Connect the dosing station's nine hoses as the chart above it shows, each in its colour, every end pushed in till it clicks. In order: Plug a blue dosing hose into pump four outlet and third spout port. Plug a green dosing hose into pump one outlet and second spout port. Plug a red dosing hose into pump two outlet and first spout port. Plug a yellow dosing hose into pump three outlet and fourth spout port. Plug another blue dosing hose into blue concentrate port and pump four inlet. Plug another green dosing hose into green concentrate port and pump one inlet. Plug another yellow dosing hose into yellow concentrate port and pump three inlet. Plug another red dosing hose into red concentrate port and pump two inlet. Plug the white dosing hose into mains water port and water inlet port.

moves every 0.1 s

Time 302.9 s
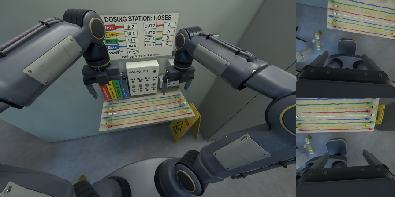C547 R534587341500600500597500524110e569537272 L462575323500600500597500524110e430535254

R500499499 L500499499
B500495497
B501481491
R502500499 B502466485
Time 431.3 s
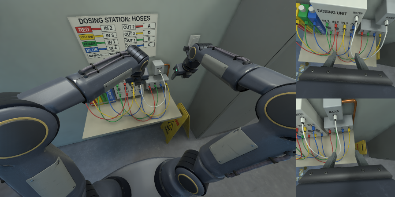C547 R547593379488586549597500524059e567537273 L484591362489586550597499524059e445538269

hold
hold
hold
hold
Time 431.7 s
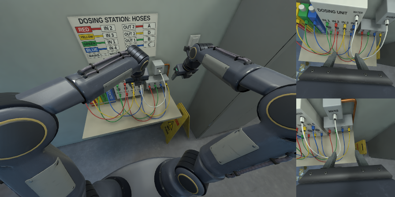C547 R547593378488587548597500524059e568537273 L484591362489586549597499524059e445538269

hold
hold
hold
hold
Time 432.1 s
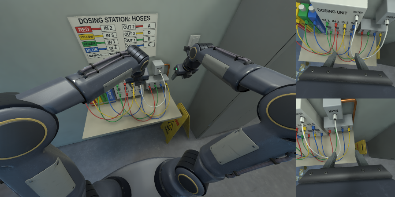C547 R547593378488587548597500524059e568537273 L484591362489586549597499524059e445538269

hold
hold
hold
hold
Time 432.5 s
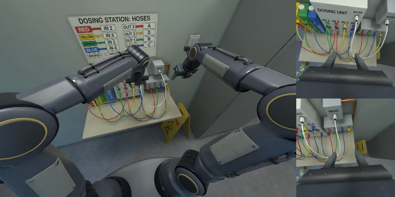C547 R547593378488587548597500524059e568537273 L484591362489586549597499524059e445538269

hold
hold
hold
hold
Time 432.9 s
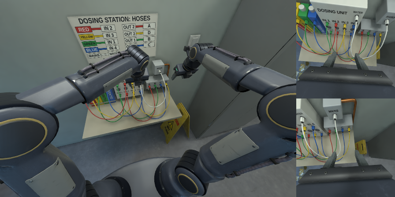C547 R547593378488587548597500524059e568537273 L484591362489586549597499524059e445538269

done
